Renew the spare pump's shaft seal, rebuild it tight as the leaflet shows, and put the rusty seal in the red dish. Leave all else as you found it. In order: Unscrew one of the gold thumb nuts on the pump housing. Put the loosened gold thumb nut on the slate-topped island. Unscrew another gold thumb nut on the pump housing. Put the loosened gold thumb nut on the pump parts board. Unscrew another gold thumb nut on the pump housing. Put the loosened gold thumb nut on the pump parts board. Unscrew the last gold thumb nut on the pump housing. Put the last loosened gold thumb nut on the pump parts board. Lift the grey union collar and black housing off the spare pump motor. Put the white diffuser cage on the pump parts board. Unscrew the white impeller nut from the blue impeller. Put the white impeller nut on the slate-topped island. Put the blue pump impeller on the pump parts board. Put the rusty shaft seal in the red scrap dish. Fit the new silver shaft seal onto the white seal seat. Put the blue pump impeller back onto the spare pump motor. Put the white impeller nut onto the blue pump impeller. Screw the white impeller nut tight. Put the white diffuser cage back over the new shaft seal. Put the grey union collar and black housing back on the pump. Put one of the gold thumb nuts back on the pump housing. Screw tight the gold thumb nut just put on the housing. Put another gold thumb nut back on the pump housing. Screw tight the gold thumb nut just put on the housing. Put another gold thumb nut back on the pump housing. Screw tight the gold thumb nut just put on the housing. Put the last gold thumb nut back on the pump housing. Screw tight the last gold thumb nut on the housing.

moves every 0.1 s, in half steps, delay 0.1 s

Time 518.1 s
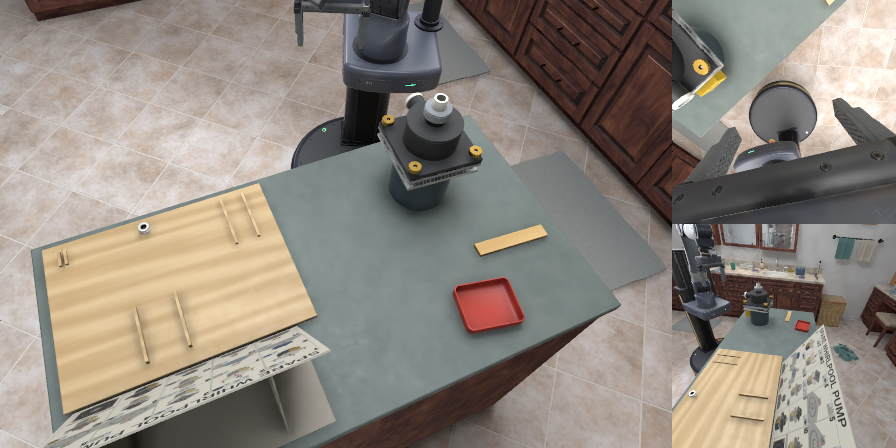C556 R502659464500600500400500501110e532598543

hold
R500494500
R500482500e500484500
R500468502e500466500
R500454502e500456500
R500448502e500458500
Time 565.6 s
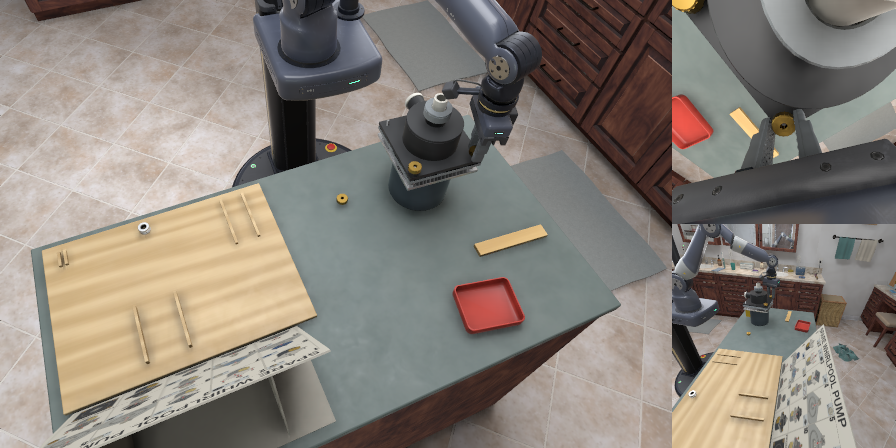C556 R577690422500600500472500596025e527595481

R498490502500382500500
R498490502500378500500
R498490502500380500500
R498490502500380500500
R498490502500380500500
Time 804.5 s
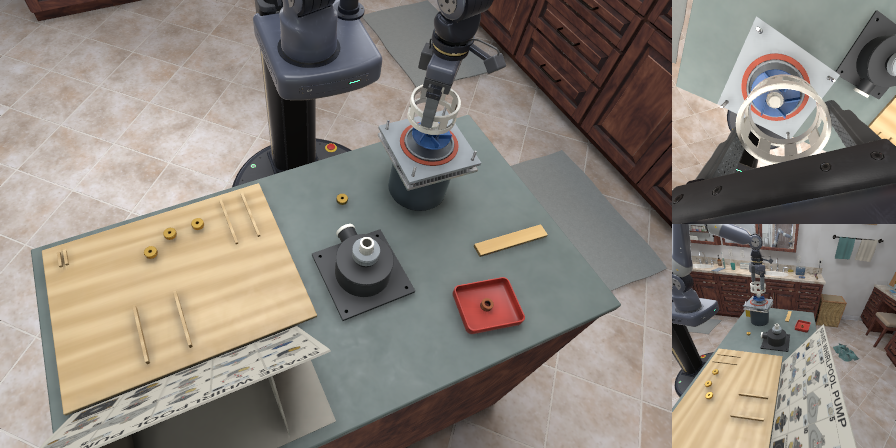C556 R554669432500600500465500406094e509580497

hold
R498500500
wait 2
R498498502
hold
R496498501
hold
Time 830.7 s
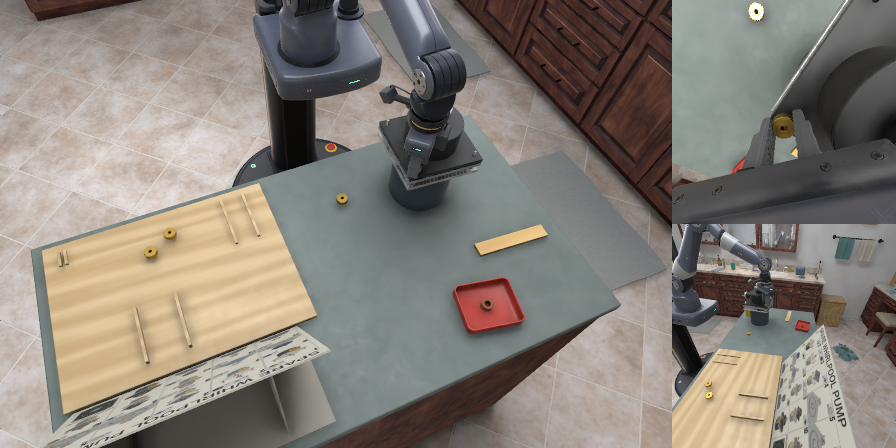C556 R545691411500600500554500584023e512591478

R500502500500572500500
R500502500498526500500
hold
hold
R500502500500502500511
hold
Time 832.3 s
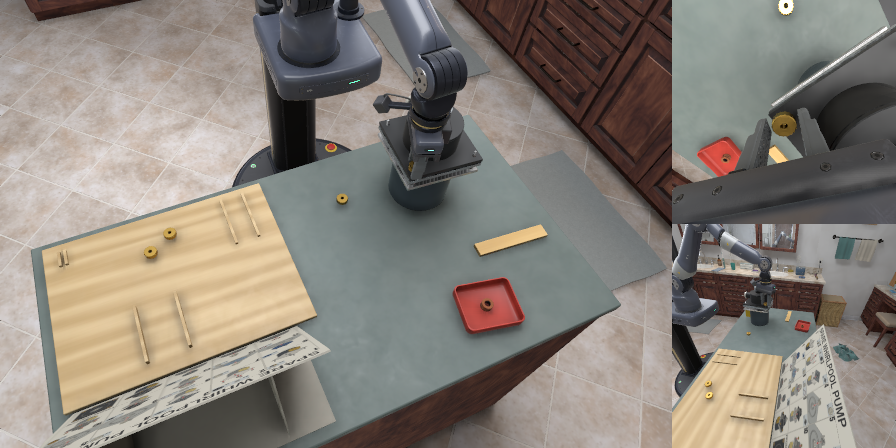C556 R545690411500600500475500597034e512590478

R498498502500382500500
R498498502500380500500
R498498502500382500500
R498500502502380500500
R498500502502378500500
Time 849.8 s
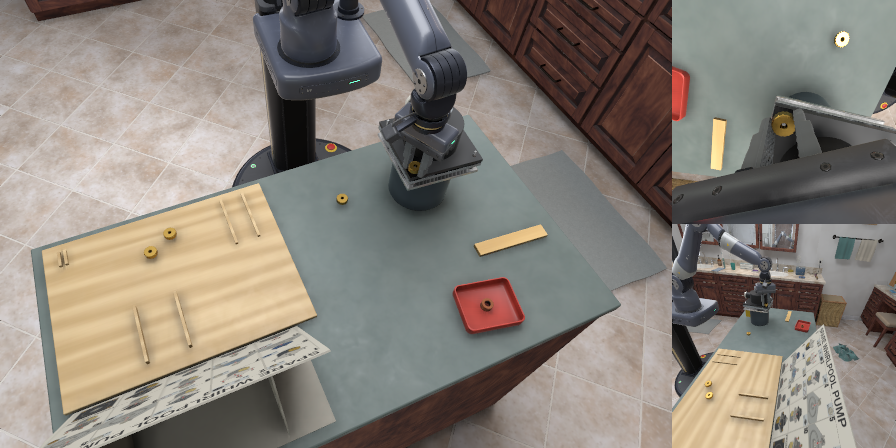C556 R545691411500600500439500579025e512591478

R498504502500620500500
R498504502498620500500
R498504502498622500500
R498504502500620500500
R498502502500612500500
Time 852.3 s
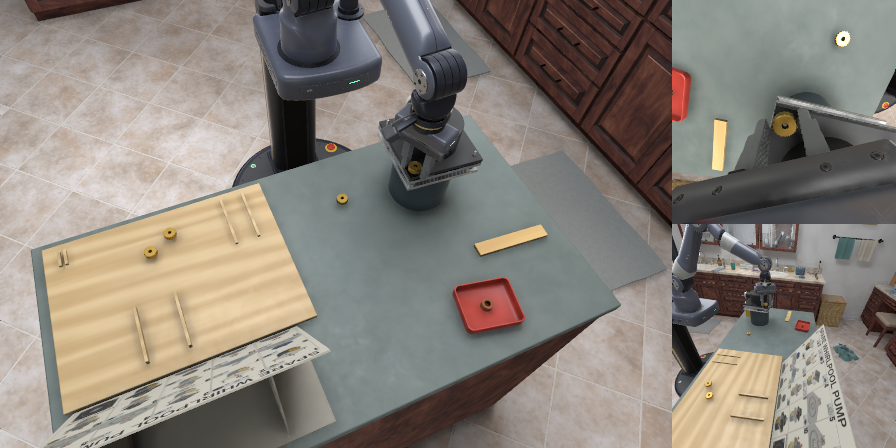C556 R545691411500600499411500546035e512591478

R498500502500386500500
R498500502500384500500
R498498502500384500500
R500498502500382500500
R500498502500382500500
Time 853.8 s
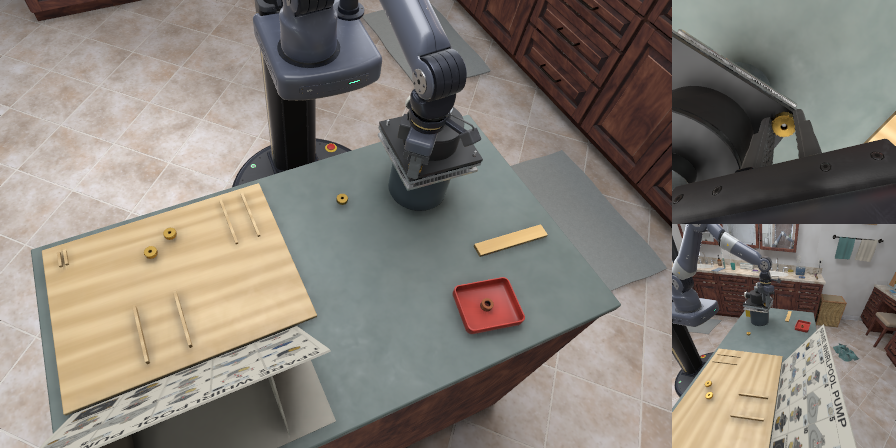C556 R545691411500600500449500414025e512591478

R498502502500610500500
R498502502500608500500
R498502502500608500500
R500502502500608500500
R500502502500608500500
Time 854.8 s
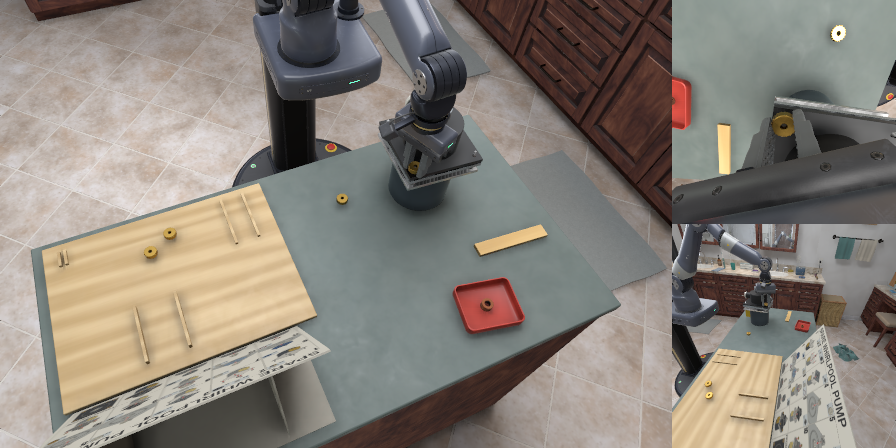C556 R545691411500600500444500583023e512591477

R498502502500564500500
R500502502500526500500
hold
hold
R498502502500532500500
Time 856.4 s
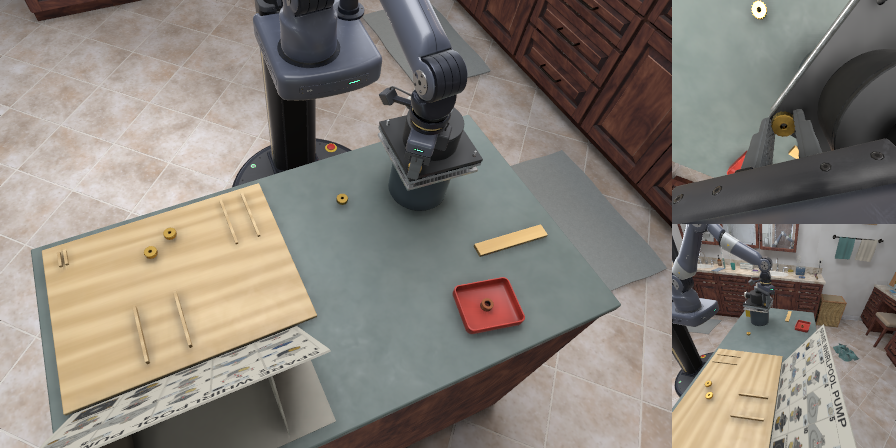C556 R545691411500600500531500595025e512591477

hold
hold
hold
hold
R498478502
R494456501500498498500
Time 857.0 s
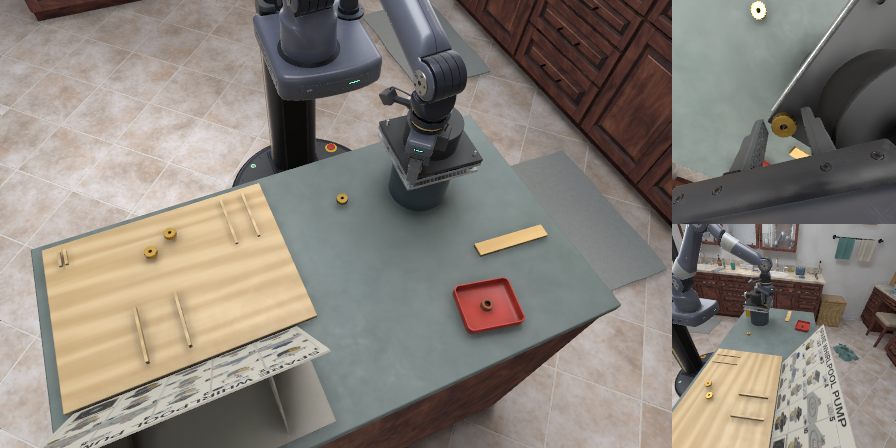C556 R545691411499600500531500595042e512591477

R476438499498492498500
R448436496500486500500
R412456492500478500500
R384484488500472500500
R372510486500470500500
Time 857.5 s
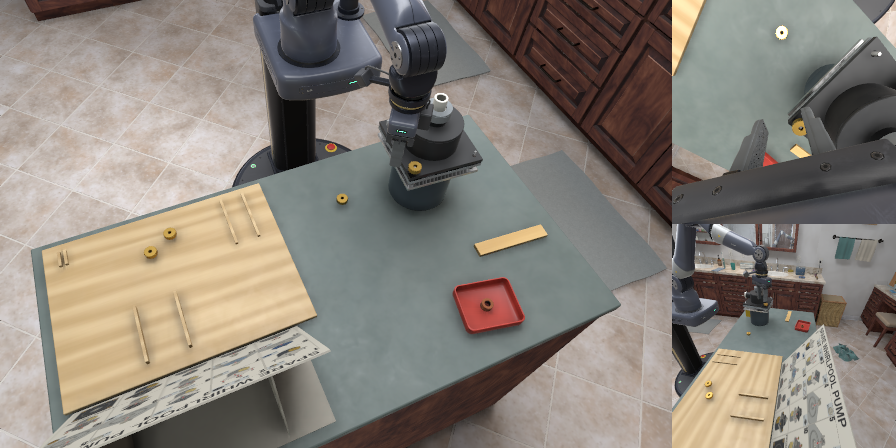C556 R531678409501600500519500598042e505586482

R372528486500466502500
R376540487500462502500
R378544487500458500500
R380546488500454500500
R376548487500450502500
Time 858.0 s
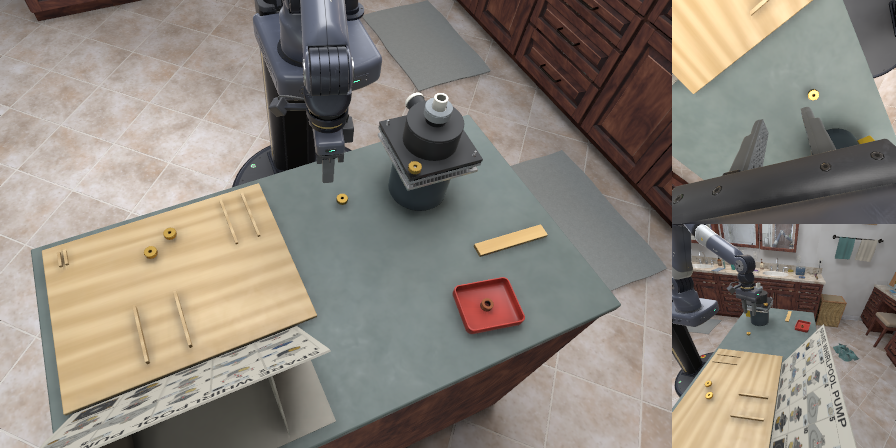C556 R497687405501600500484500599042e492586479

R378548487500450502500
R380548488500450502500
R380550488500450502500
R380550488500452500500
R379550485500456500500
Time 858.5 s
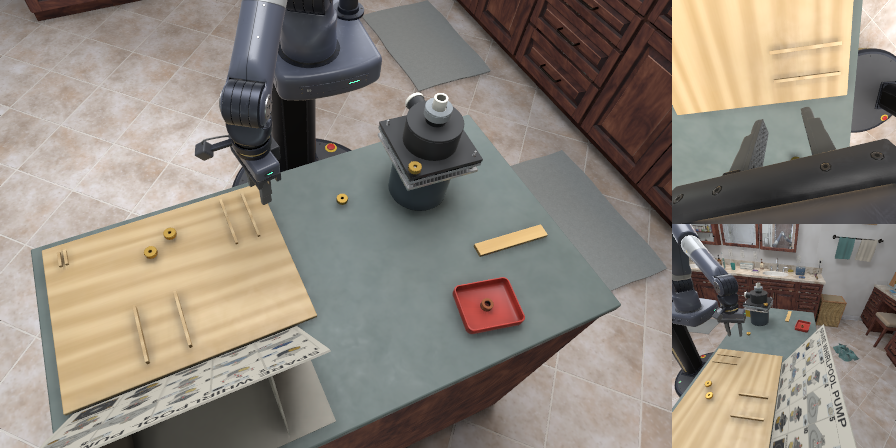C556 R461702400501600500438500578042e475595469

R382548488500460502500
R380548488500464502500
R384544488498468502500
R388544489498472500500
R402538490500478500500
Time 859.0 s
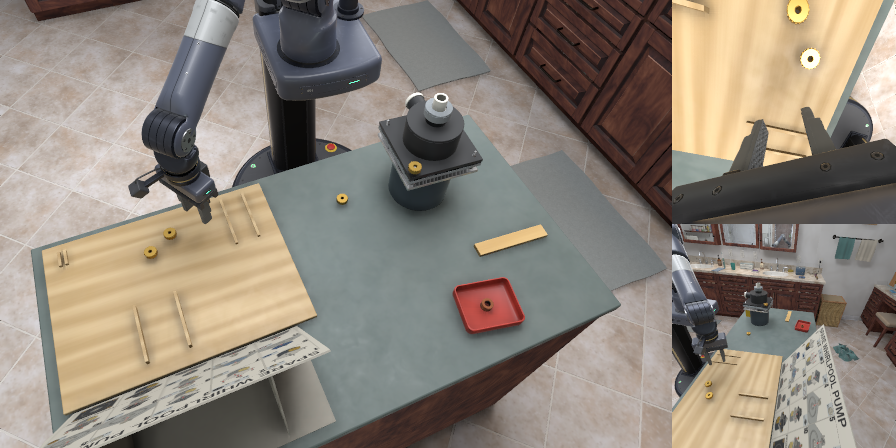C556 R430715396501600500416501554042e458609461

R424530492500484502500
R448520496500490502500
R476508499500494502500
hold
R502496500
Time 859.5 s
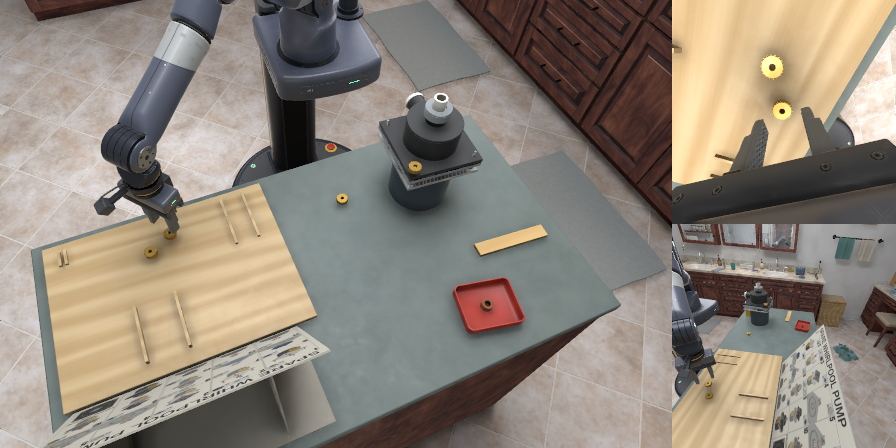C556 R418720395500600500411500546042e451616458

hold
R502502500
R502522500
R502542500
R502548500
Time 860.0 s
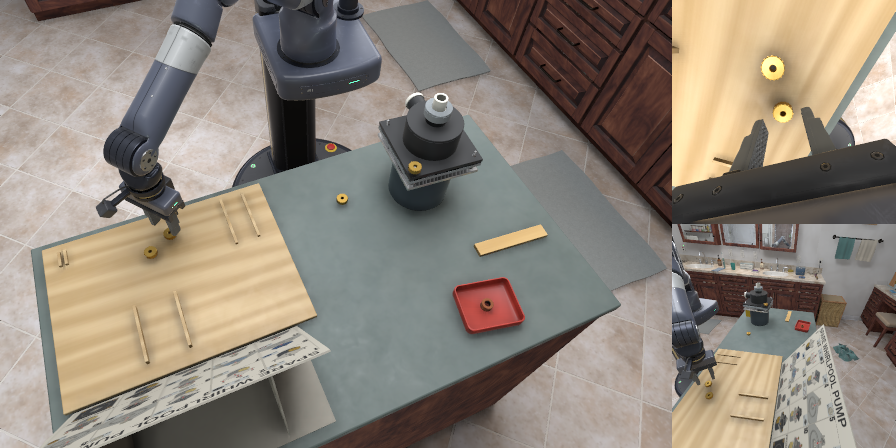C556 R418725394500600500411500546042e450619457

R502542500
R502526502
hold
hold
R500498500498500500460
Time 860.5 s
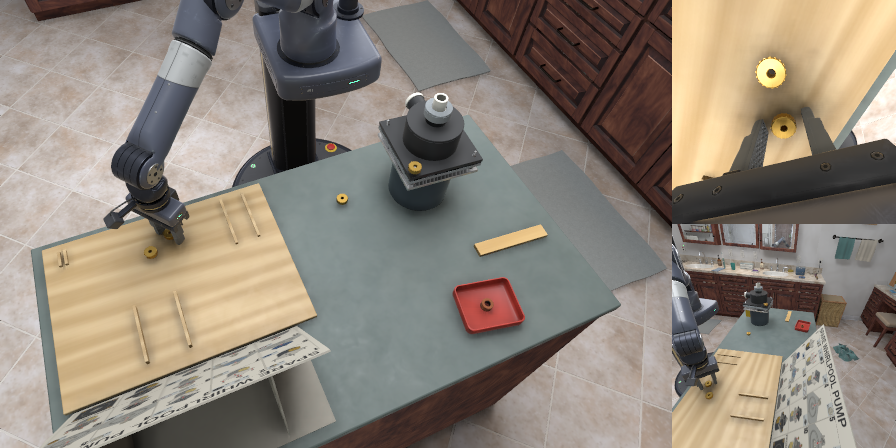C556 R418731394500600500411500546042e450622455

R500498500498500500460
R500498502500500500460
R502498502
hold
hold
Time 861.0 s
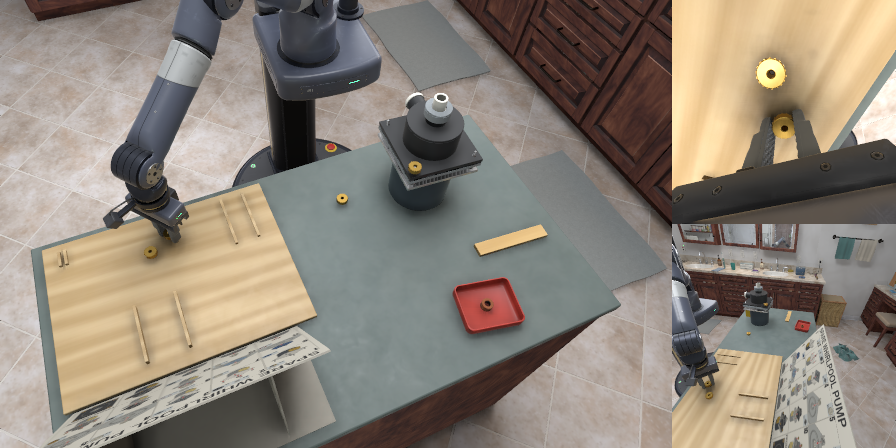C556 R418731394500600500411500546023e449622455

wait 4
R504498503
hold
hold
hold
R504476499500494500500
R513452494500484500500
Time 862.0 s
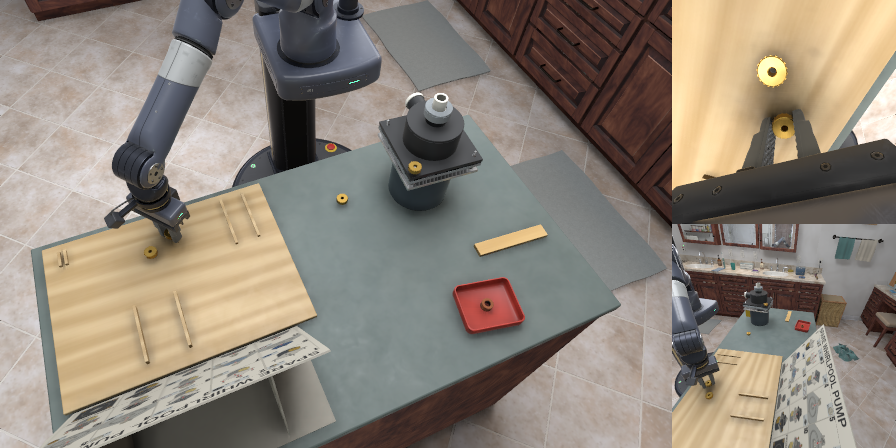C556 R418730394500600500411500546023e450621456

R539432487500470500500
R566424482500456500500
R593424483500446500500
R611430493500438500500
R619436508500432500500
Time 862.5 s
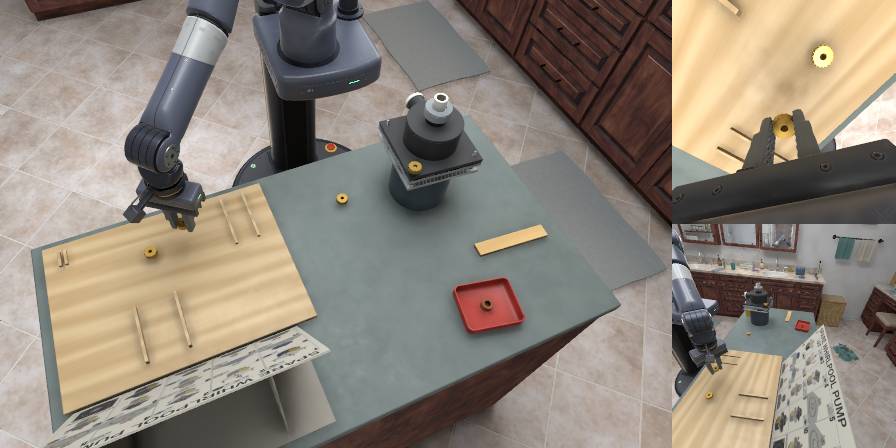C556 R432714391500600500401500515023e459611458

R623438519500426500500
R617442528500420498500
R618444534502412498500
R618444543502404500500
R615446548500400500500
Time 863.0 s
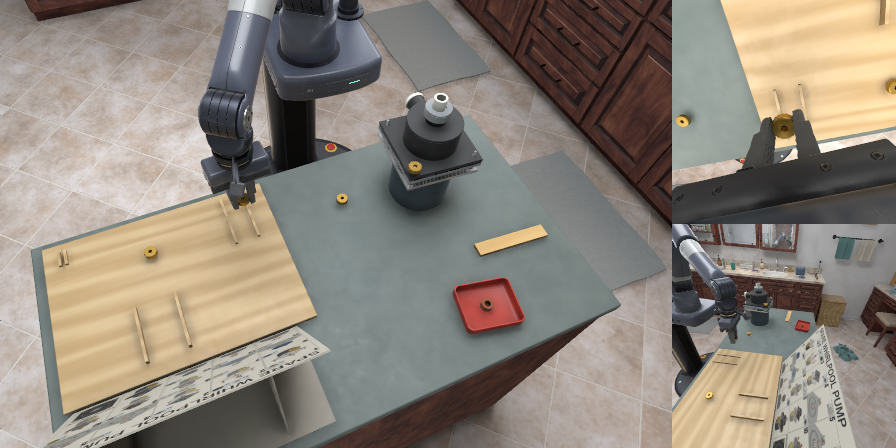C556 R467696397500600500421500438023e480592471

R612446554500394498500
R609448557502390498500
R609450559502390500500
R606452563500390500500
R605452567500388498500
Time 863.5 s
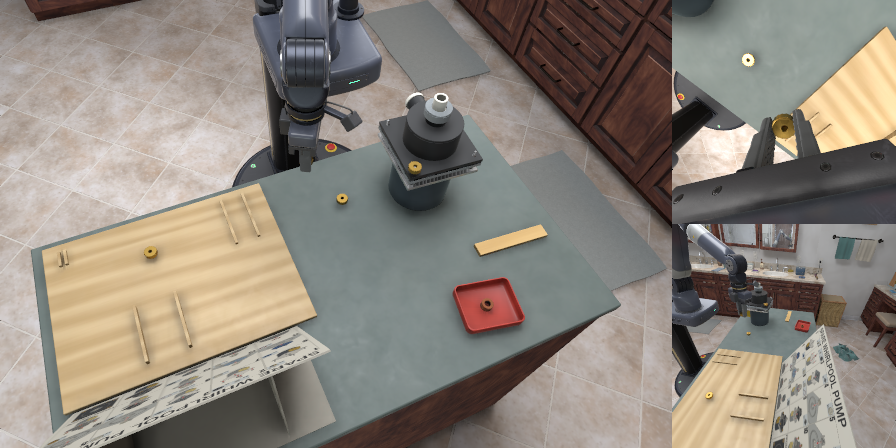C556 R497682412499600500510500400023e492581488

R607452569502388498500
R607454571502392498500
R604456573500398498500
R604458577500402498500
R603462578500410500500
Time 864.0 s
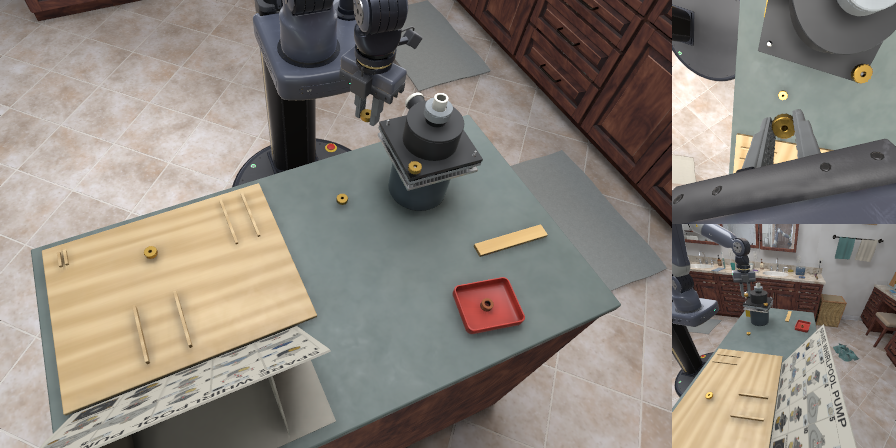C556 R526670431500600499589500455023e497576505

R607468579502416500500
R607476579502424498500
R604490573502432498500
R602508566500438498500
R584540538500448498500
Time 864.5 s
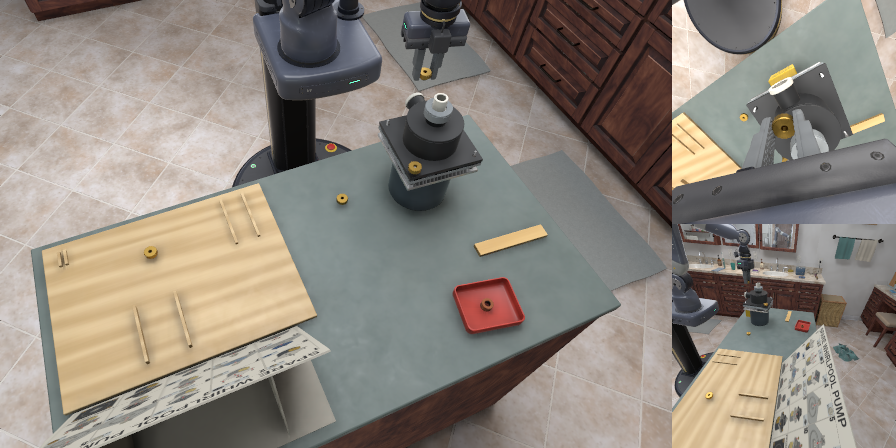C556 R554665453499600500597501526023e502575512

R561564511500456498500
R536566493502468498500
R517550487500478498500
R504526489498488498500
hold
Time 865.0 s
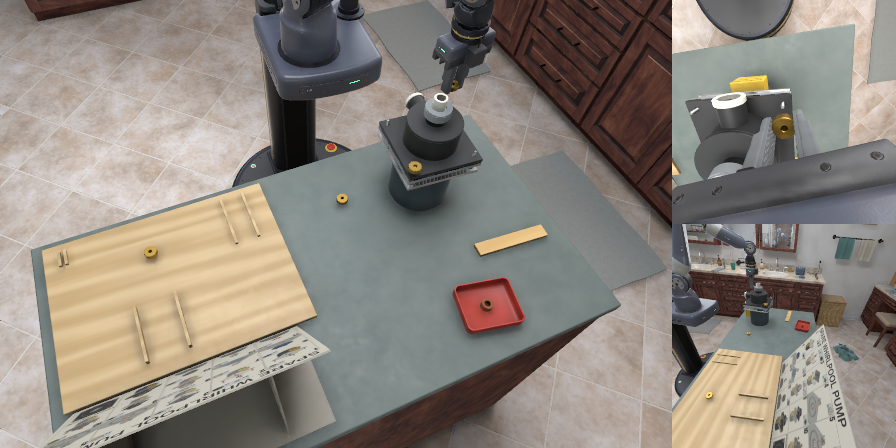C556 R566678455500600500584500555023e511578505

R498500500500500500500
hold
R498502502
R496518501
R496536501
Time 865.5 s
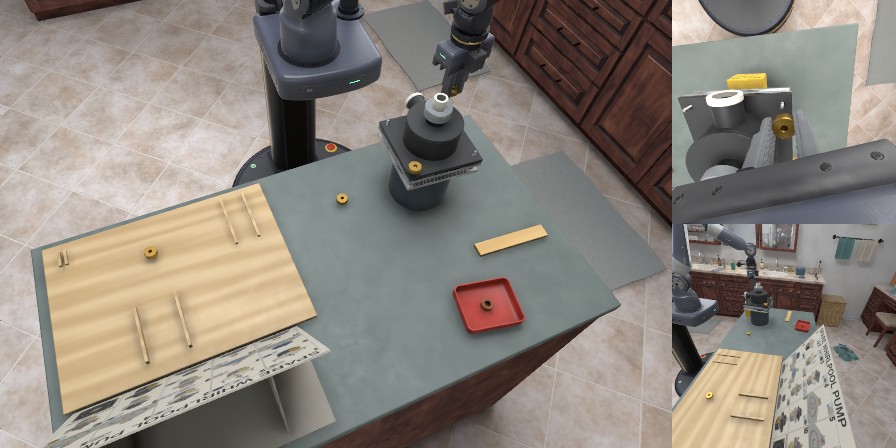C556 R566681454500600500583500556023e512579504

R496542501
R498536502
R498528502
R498522502
R498520502
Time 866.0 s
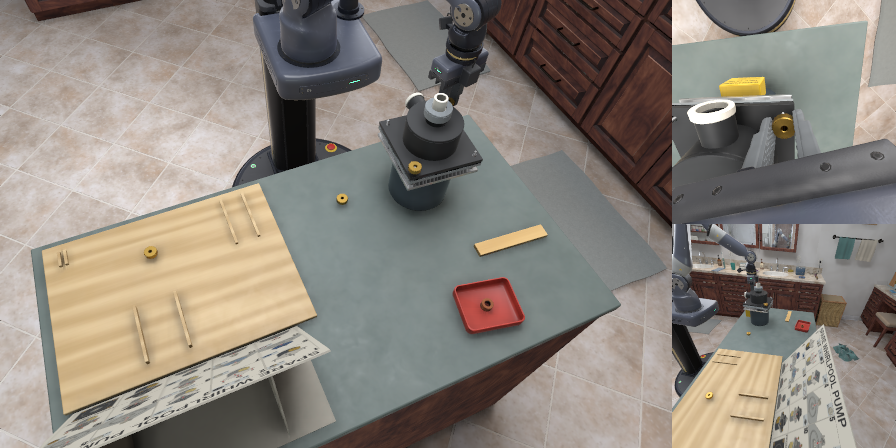C556 R566688455501600499583500556023e515580502

hold
R496518501
hold
hold
R495510503
R495502503
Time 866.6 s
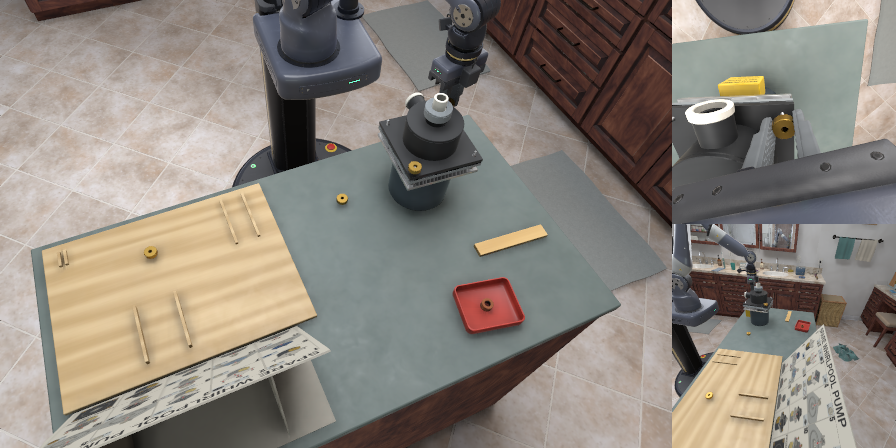C556 R566688454501600499583500556023e515580502

R495496503
R496490501
R498488500494500497500
R498492500489500494500
R498496502487500492500
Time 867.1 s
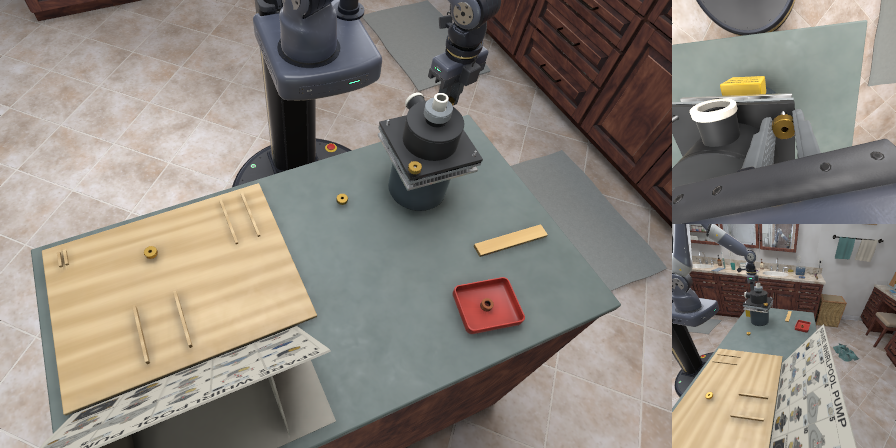C556 R565687455502600497583500556023e513579504

R498496500489500492500
hold
hold
R498500502498500500500
hold
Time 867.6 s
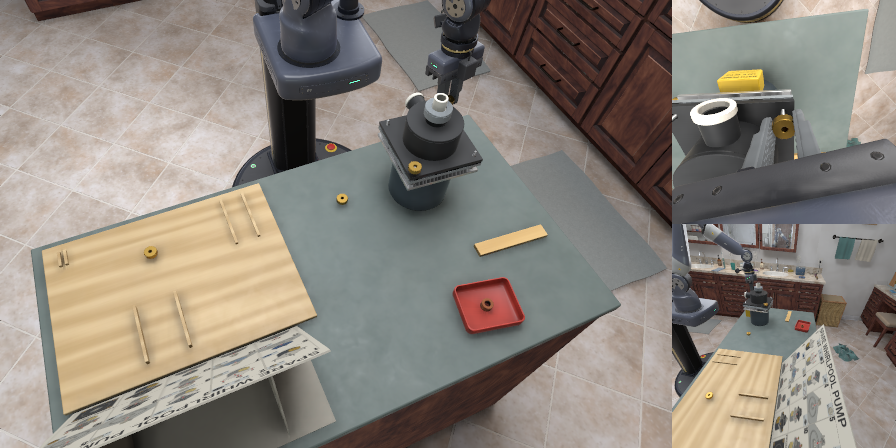C556 R565687454506599492583500556023e511578506

hold
R498498500
hold
R496498499
R494500497
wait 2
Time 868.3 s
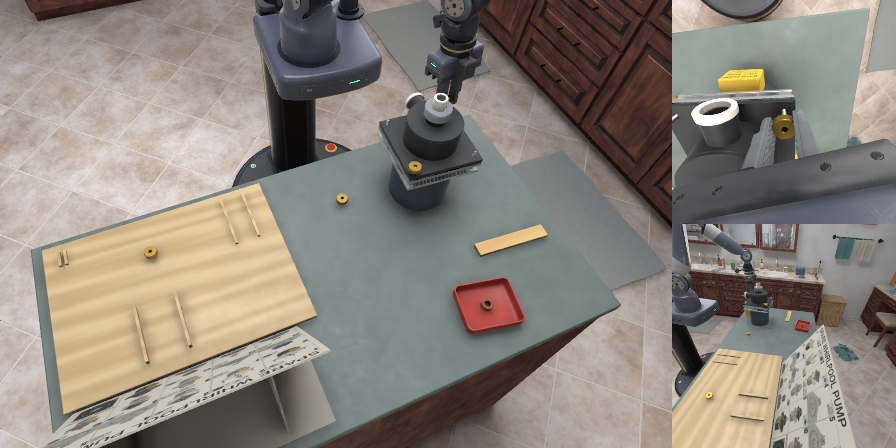C556 R565687454506599491583500556023e511578506

hold
R500502502
R501504504
R501504504
hold
hold
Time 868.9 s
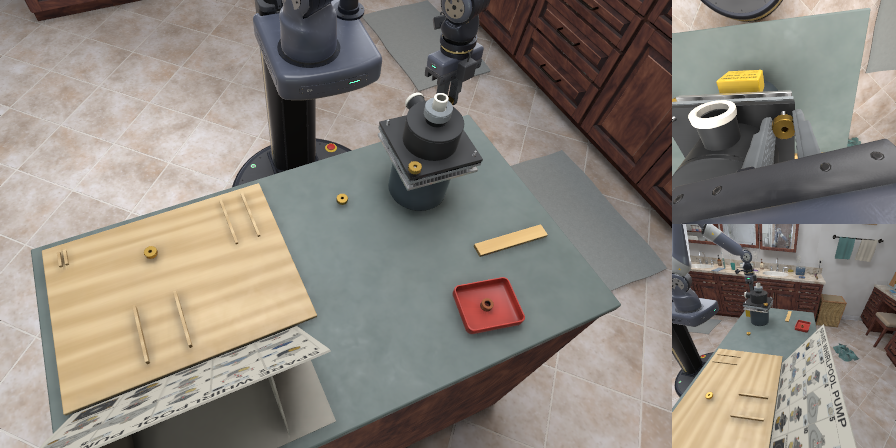C556 R565688455506599491583500556023e511578506

R498498500
hold
R498500500
R498502500
R498506500
R498510500
R498512500
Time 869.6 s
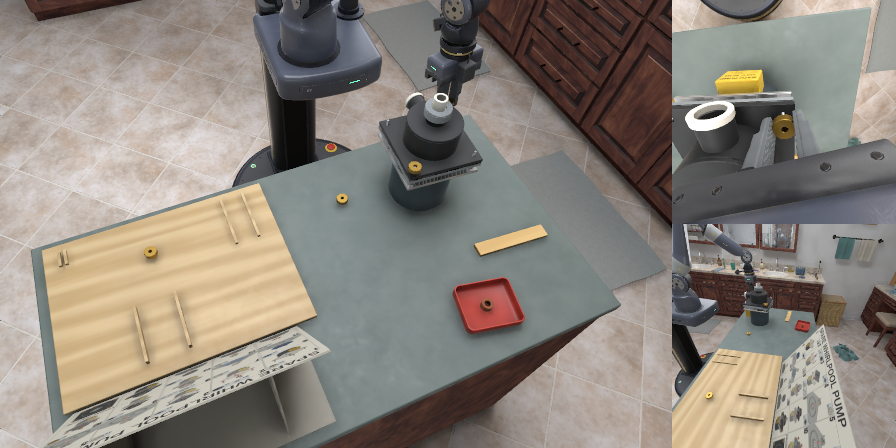C556 R565689455506599491583500556023e512578505

R498512500
R498506500
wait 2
R500500500
R500498500500500500515
hold
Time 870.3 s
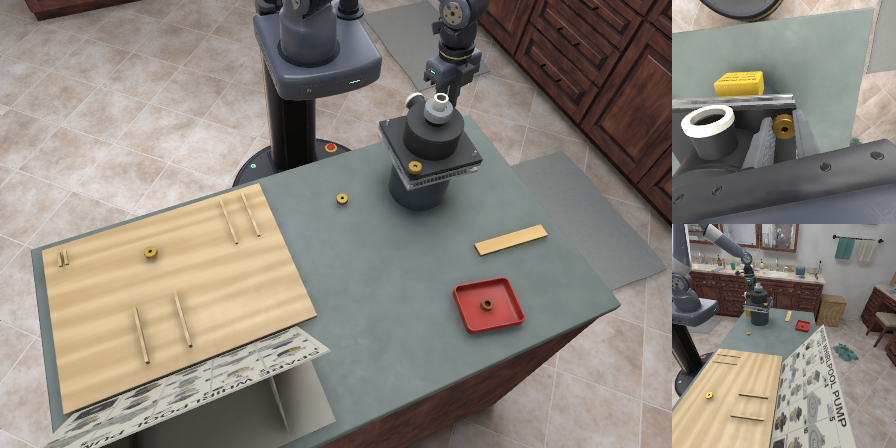C556 R565690455506599491583500556023e513579504

hold
hold
hold
R498498500506500503500
R498496502509500506500
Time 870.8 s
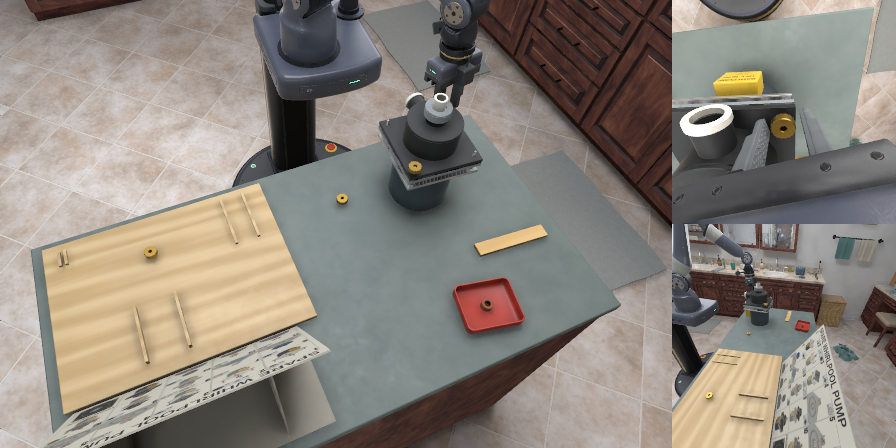C556 R565690454506599491583500556038e513579504

R498494502511500506500
R496494499511500506500
R496496499507500505500
hold
hold
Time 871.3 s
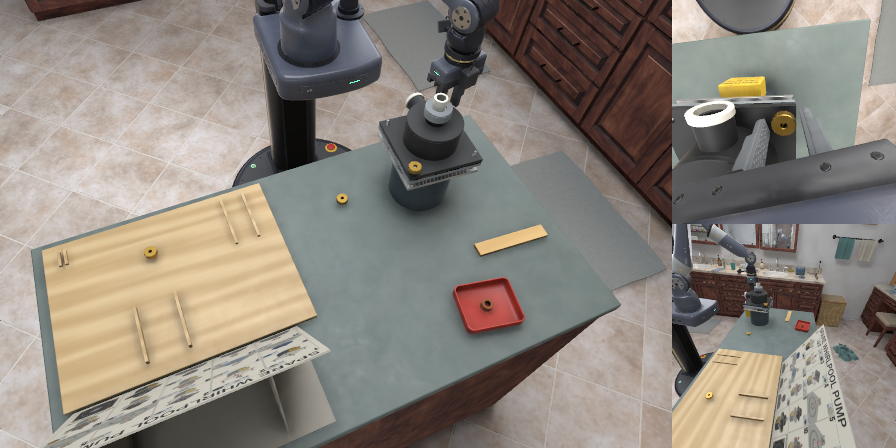C556 R565689454500600499583500556038e515580501

hold
R498500502500500500462
hold
hold
R498498500
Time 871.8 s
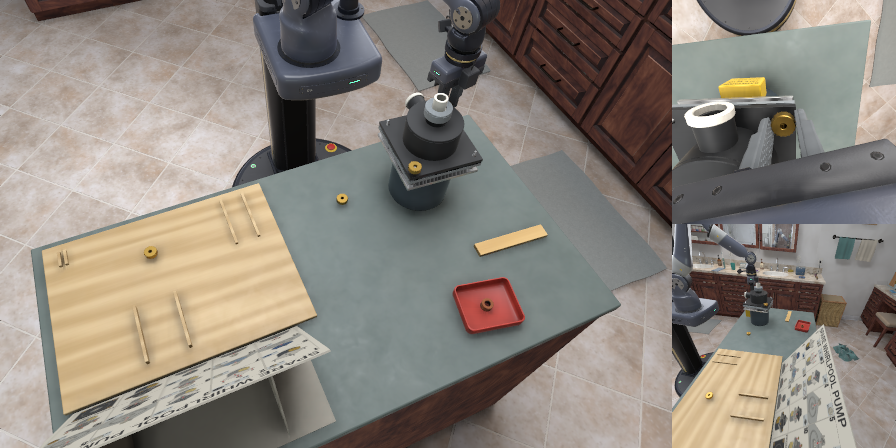C556 R565689455500600500583500556024e515581501

hold
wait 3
R498500500500550498500
R498502500500600498500
R498502500500620500500
R498504500500618500500
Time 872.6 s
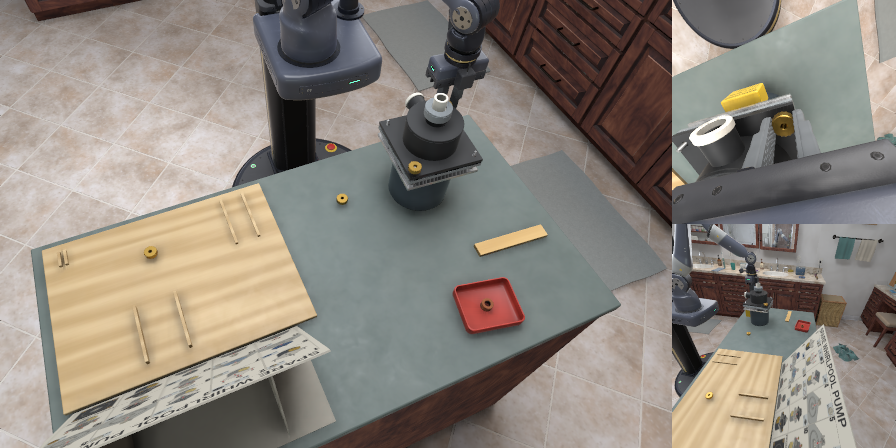C556 R565690455500600500599500512023e515581501

R498504500500620498500
R498504500500622498500
R498504500500620500500
R498504500500618500500
R498504500500620500500
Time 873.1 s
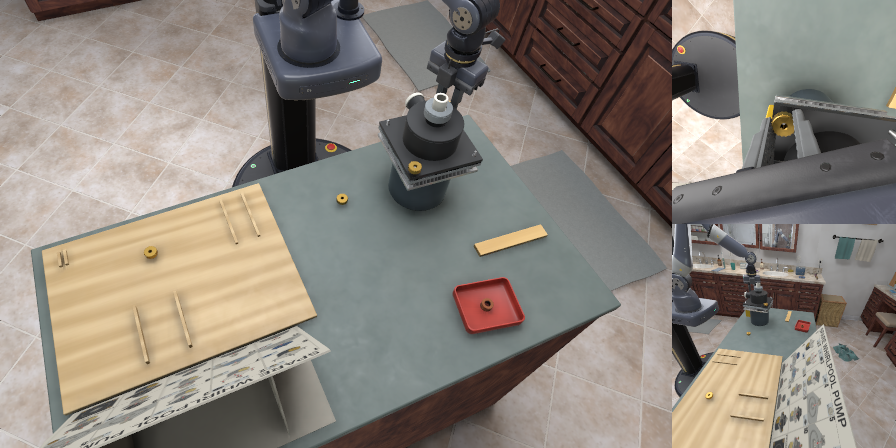C556 R565690455500600500554500416023e515581501

R498504500500622500500
R498504500498620500500
R498504500498620500500
R498504500500620500500
R498502500500620500500
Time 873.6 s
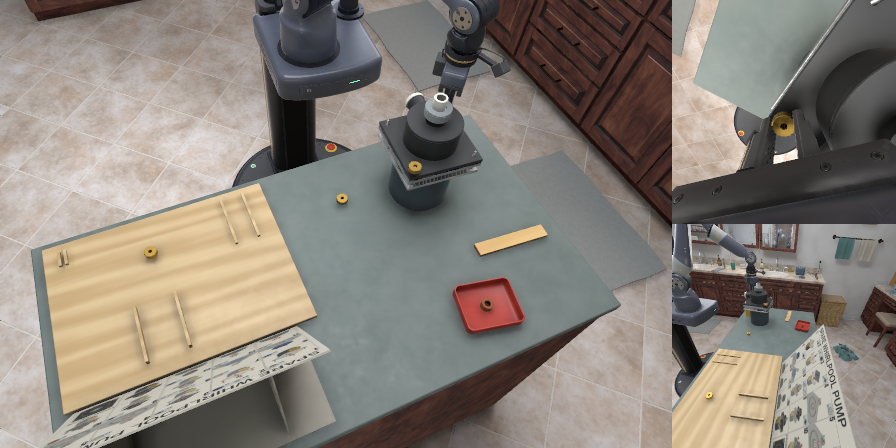C556 R565690455500600500458500409023e515581501

R498502500498620500500
R498502500498620500500
R498502500500620500500
R498502500500622500500
R498502500498620500500
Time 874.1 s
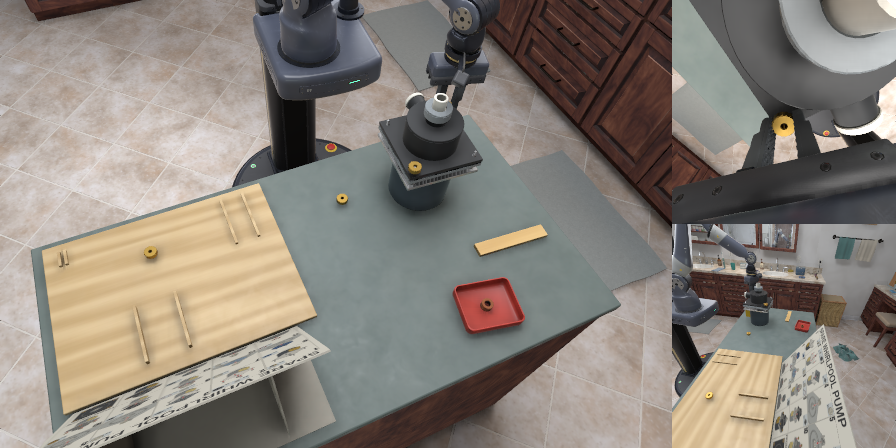C556 R565690455500600500400500500023e515581501

R498502500498620500500
R498502500500620500500
R498502500500620500500
R498502500498622500500
R498502500498620500500
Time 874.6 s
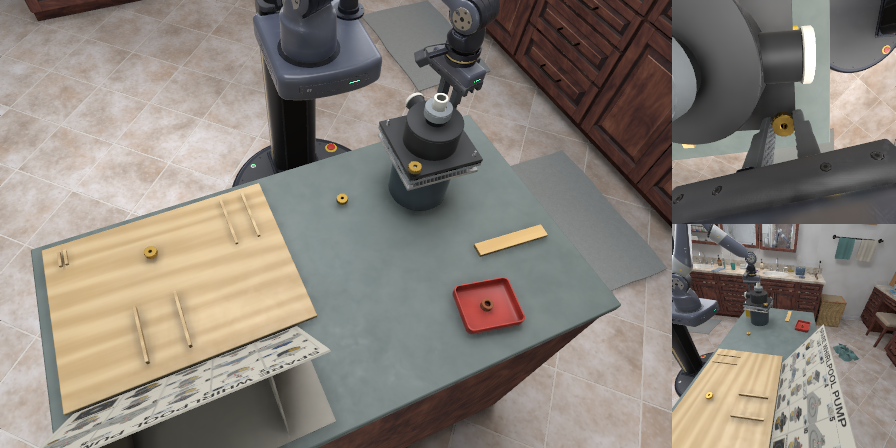C556 R565690455500600500466500594023e515581501

R498502500500622500500
R498502500500614500500
R498502500498572500500
hold
hold
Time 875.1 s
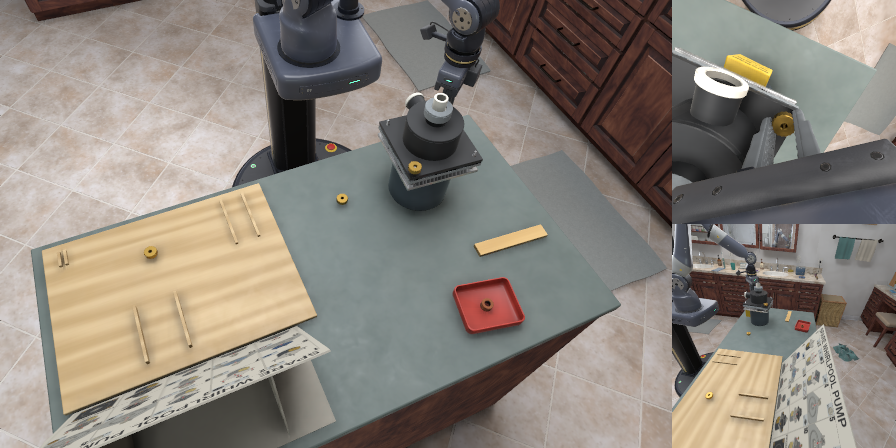C556 R565690455500600500549500587023e515581501

R498502500500500500500
hold
R498502500500498500511
hold
hold
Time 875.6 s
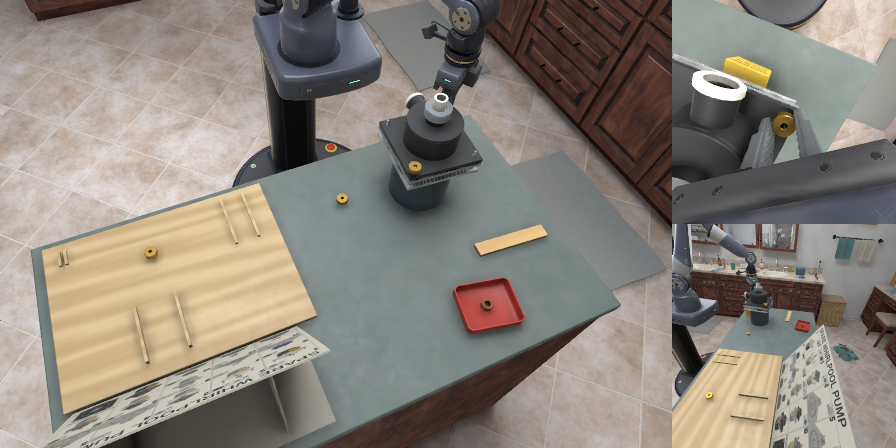C556 R565690454500600500551500586034e515581501

hold
R498498502500492500500
R498498502500450500500
R498498500500406500500
R498498500500384500500
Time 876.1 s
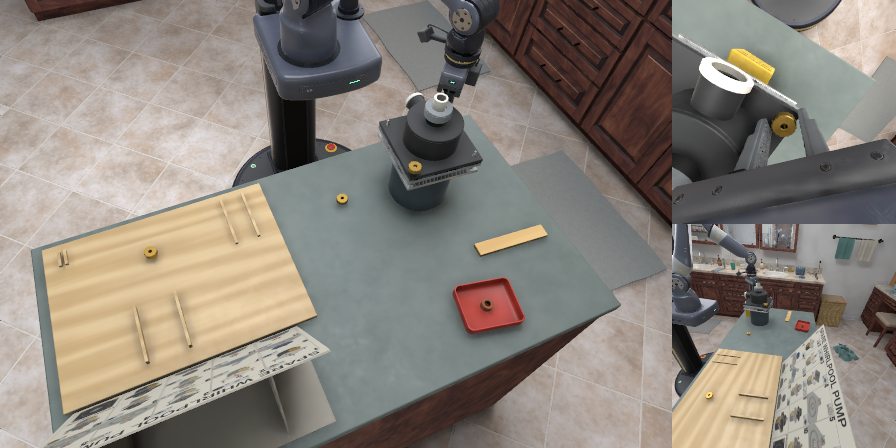C556 R565690454500600500528500596034e515581501

R498498500500380500500
R498498502500378500500
R498500502500380500500
R498500502500380500500
R498498500500380500500
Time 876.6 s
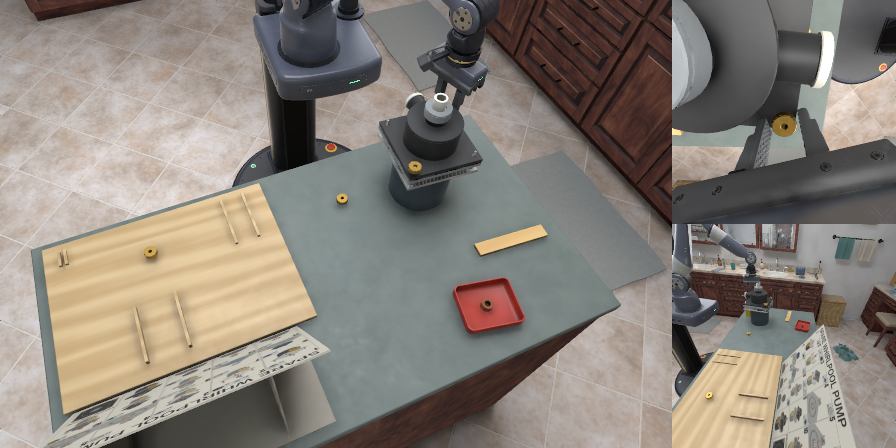C556 R565690454500600500426500567034e515581501

R498498500500378500500
R498500500500380500500
R498500502502380500500
R498498502502380500500
R498498500500380500500
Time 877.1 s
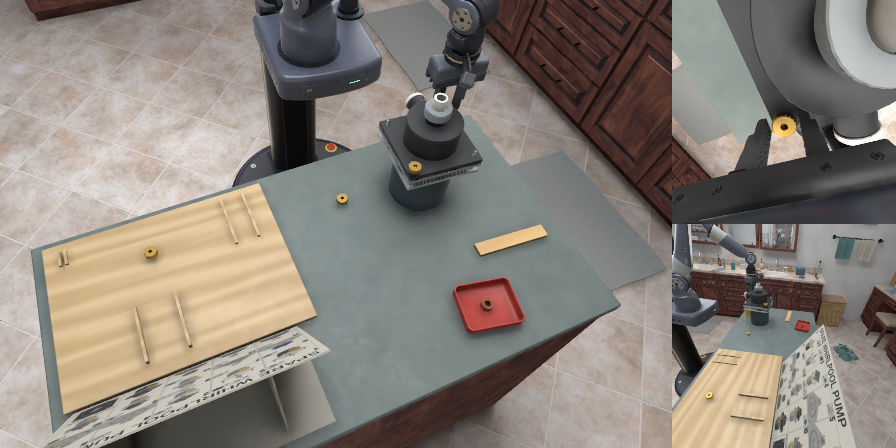C556 R565690455500600500407500462034e515581501

R498498500500378500500
R498500502500380500500
R498500502500380500500
R498498500500380500500
R498498500500378500500
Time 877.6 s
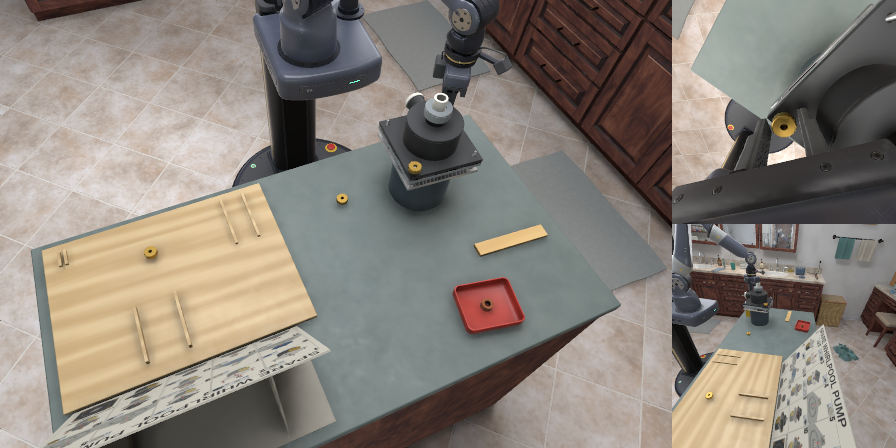C556 R565690454500600500506500400034e515581501

R498500500500380500500
R498500502500380500500
R498498502500382500500
R498498502500380500500
R498498500500378500500
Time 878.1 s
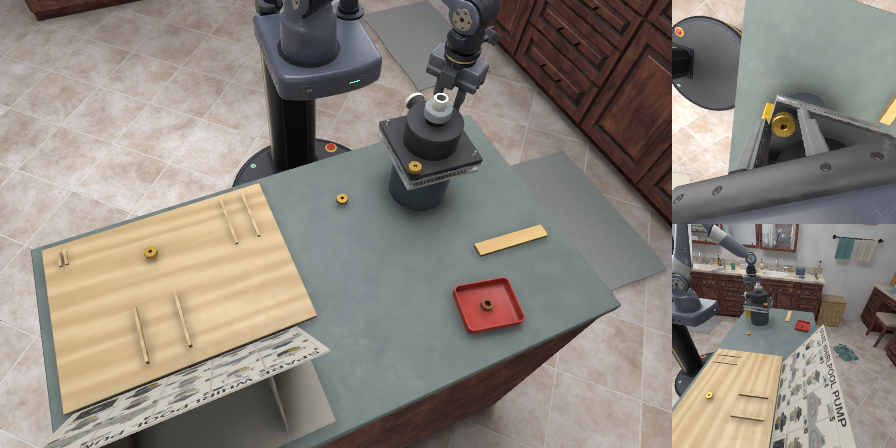C556 R565690455500600500587500451034e515581501

R498500500500378500500
R498500500500382500500
R498500502500390500466
R498498502500430500500
hold
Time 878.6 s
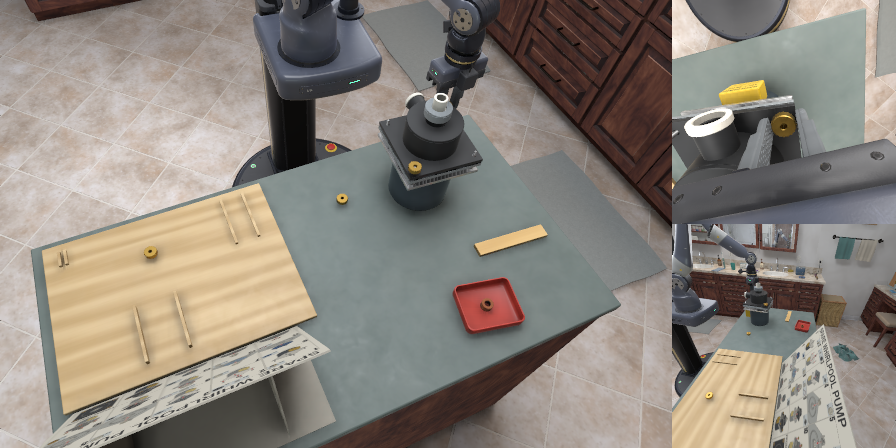C556 R565690455500600500584500555026e515581501

R498498500500496498500
R498498500500508498500
R498500500500550500500
R498500500500596500500
R498502500500616500500
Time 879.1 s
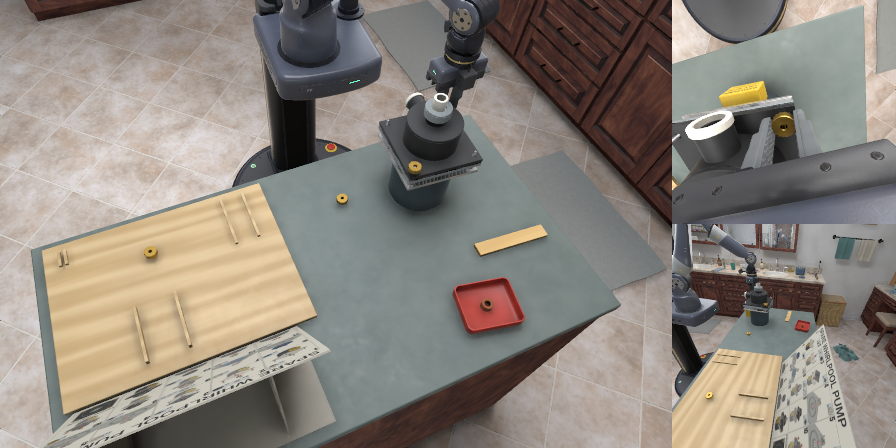C556 R565690454500600500597500524025e515581501

R498504500500620500500
R498504500498622500500
R498504500498620500500
R498504500500622500500
R500504500500622498500
